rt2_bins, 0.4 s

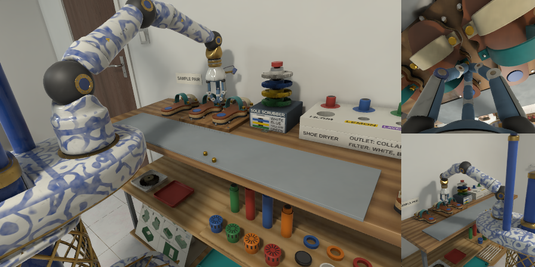R 654 17 76, 1 0 -100, -86 -51 -1, 0, tips 0 -8 147, 7 4 147, -7 5 147. Base. Camera -159 -640 370, 66 64 -40, 66 -74 -10

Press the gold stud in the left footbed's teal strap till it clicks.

0 129 129 112 128 128 128 157 128 157 103 96 109 86 160 109 86 128 128 128
